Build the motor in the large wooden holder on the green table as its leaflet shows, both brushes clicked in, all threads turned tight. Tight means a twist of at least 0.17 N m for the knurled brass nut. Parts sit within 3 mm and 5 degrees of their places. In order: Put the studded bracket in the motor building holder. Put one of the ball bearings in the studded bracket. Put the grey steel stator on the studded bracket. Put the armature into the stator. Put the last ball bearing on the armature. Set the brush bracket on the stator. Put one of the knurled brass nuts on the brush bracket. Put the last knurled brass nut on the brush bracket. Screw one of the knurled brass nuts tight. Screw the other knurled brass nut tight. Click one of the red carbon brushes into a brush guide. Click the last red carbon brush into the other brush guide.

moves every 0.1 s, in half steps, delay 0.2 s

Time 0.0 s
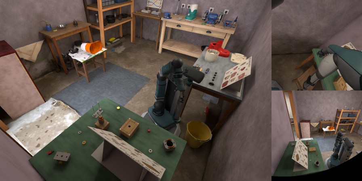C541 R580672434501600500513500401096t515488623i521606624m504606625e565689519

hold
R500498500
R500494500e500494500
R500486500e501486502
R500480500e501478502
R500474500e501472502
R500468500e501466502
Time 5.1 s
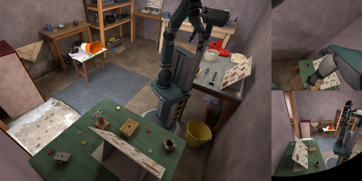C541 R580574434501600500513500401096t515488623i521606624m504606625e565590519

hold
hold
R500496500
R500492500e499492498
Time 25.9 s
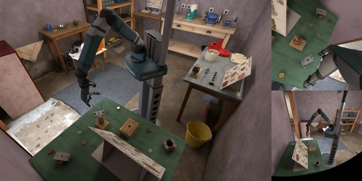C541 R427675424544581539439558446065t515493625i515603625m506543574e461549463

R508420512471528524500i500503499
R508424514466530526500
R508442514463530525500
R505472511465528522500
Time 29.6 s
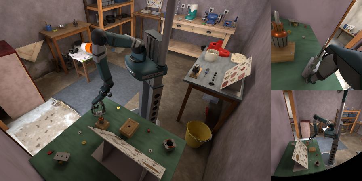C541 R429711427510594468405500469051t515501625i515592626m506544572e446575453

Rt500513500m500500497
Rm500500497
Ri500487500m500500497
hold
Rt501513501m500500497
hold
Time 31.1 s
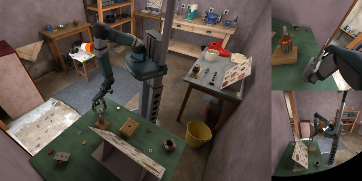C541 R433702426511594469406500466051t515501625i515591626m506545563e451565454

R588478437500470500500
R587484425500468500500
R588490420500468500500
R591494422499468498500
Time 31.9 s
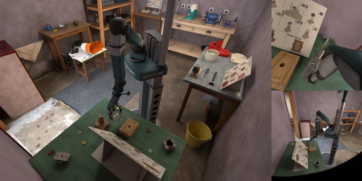C541 R469694403522595477428500431051t515501625i515591626m506545563e478557443

R572510462499480498500
R551512476498488499500
R528508488498494499500
hold
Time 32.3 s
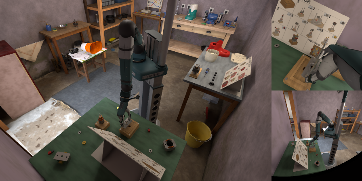C541 R487695392526595482442500419051t515501625i515591626m506545563e489559438

hold
hold
R502504499500498500500
R504510499
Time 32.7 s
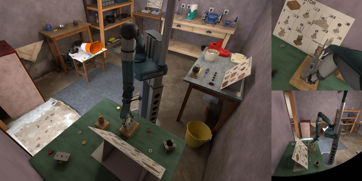C541 R490696391527595482444500417051t515501625i515591626m506545563e491560436

R502512499
R500510500
R500512500
R500512500
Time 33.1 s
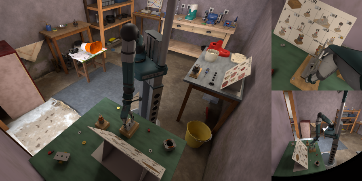C541 R491699391527595482445500417051t515501625i515591626m506545563e491562435

R500512500
R500510500
hold
hold
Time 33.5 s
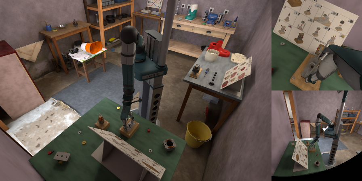C541 R491701391527595482445500417051t515501625i515591626m506545563e491564433

R498504501502500501500
Rt499513500i501487501
hold
hold
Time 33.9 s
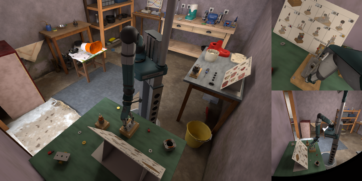C541 R491701391527595482445500417051t516501625i515591626m506545563e491564433

R499502502
R497502503
R497502503
R497502503
R497502503
R497504503
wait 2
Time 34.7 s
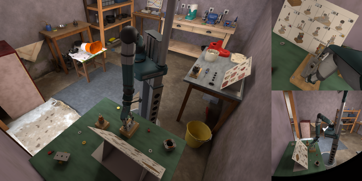C541 R490701391527595482445500417051t516501625i515591626m506545563e491564433

R499500502
R497498503
R496498501
hold
hold
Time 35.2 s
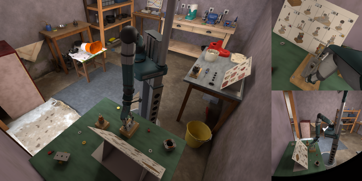C541 R490701391527595483445500417051t515502625i515591626m506545563e491564434

hold
R500502500
R500506500
hold
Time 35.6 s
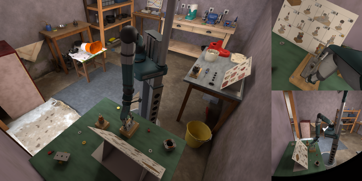C541 R490701391527595483445500417051t515502625i515591626m506545563e490564434

R501502502
hold
hold
Rt499507501i500493501
Rt499500500i499500500
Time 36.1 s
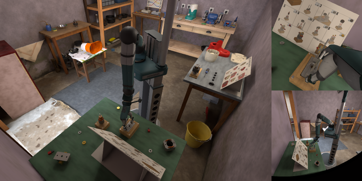C541 R490701391526595483445500417053t516501625i515593626m506545563e490565433

Rt500498500i500502500
Rt500496500i500504500
Rt500492500i500507500m500499503
Ri500506499m500500506
Ri500504499m500500506
Rm500500506
R500496500i500503499m500499505
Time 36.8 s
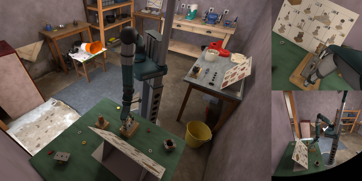C541 R490702391527595483445500417063t516493625i515599626m506544568e490565433

R500486500m500499504
R500468500
R500446500
R500436500
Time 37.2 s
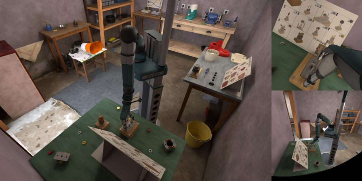C541 R490699391527595483445500417063t516492624i515599626m506543573e491562435

R501442502
R500462500
R500484500
Rm500500501
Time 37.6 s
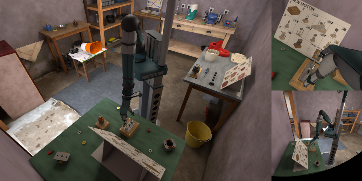C541 R490688391526595483445500417063t516492624i515599626m506543574e492553442

hold
hold
R502480499t500511500i500492500
R504454499500498500500t500512499
R507422496499496502500t500510497i500492498
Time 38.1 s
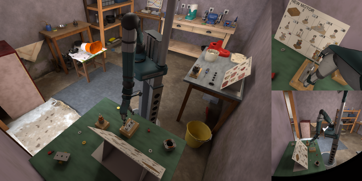C541 R490687391527595483445500417063t516492624i515599626m506543574e492551443

R511400495499490504500t500507492i500493490
R522392490501482510500t500511486i500490484
R534400487500474515500t500510485i501490484
R545422482499466519500t501511489i502490490
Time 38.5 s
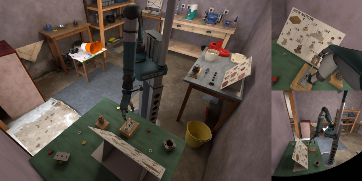C541 R491672390525595483448499415044t516506622i515587623m506543575e495541455

R554446477498458523500t500505496i500500501
R561478473496450530500t500509497i501492497m500500498
R564506470493444537500t500504499i500495499m500501500
R563542466491438544500i500499498
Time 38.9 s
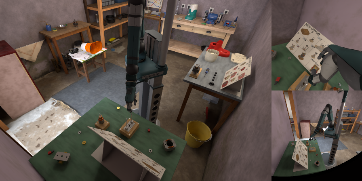C541 R500655386513598488474491404025t516519607i516577610m506543574e502532469

R562570462490434548500i500499500m500500501
R558594455488436549500t500499500i500497499
R552606448486442547500t501506498i502488496m500500497
R544612442487448543500t500502500i500498500m500500499
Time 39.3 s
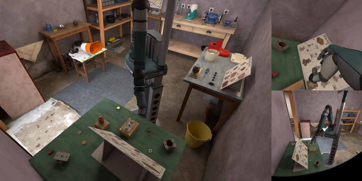C541 R512665379487597482523485404019t516523606i517572607m506544574e507541454

R539612438486454539500t500500501i499503502m500500501
R536608434487460535500t500497501m500500502
R534604433488466532500
R531592438489472528500i500501500
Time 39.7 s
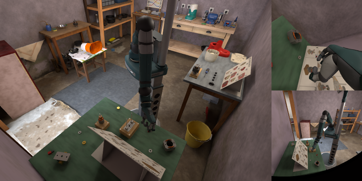C541 R518684367469589467556490418015t517525606i517567607m506544573e512556438

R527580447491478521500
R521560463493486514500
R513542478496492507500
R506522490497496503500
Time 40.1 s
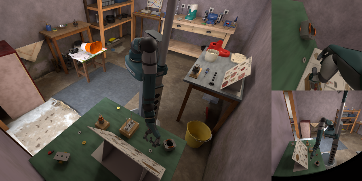C541 R524703353460579454574498433018t517523606i517570608m506544574e516577426

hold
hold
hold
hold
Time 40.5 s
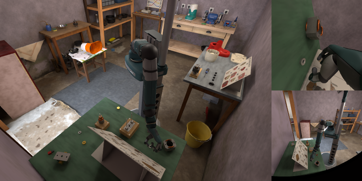C541 R526709350459576450577500436018t517523606i517570608m506544574e517584424

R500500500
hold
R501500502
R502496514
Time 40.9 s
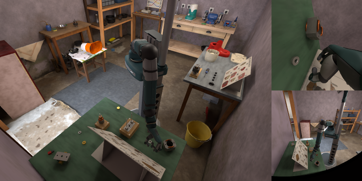C541 R526709350459577450577500436018t517523606i517570608m506544574e517584424

R502494531500498500500
R502496553
R502498568500498500500
R502504560500498500500
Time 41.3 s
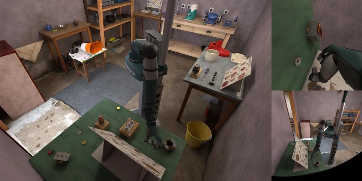C541 R526708354459577450577500437018t517523606i517570608m506544574e518582425

R501506541
R499506521
hold
hold
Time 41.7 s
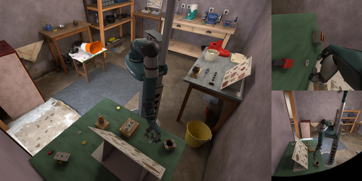C541 R527709365460577449578499438018t517523606i517570608m506544574e519580426

hold
R500510500501500502500
R498522501
R498532501502500501500
R500534500
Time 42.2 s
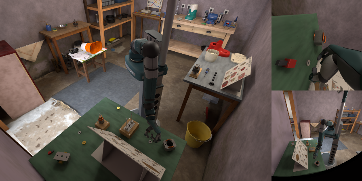C541 R526710366460577449578500438018t517523606i517570608m506544574e519581426

R501528502
R501520502
R500510500
hold
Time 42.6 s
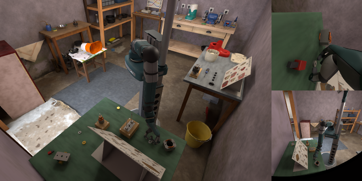C541 R526717366460577450578501438018t517523606i517570608m506544574e519586424

hold
Rt501505500i501495500
hold
hold
Rt500502500i500495500
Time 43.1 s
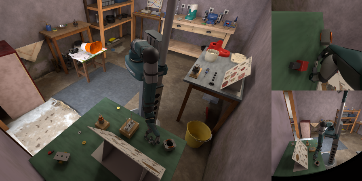C541 R526717366460577450578501438015t517525606i517568608m506544574e520588424

Ri500495500
Rt500502500
Rt500503500i500495500
Rt500499500i500499500
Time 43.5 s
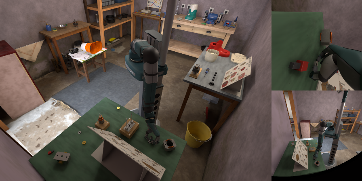C541 R526717366460577450578501438009t517529606i518563608m506544574e520587424

Rt500501499i500498499m500500499
Rt501502498i501497498m500500497
Rt500503499
Rt501504499i501496499m500500497
Ri500495499m500500497
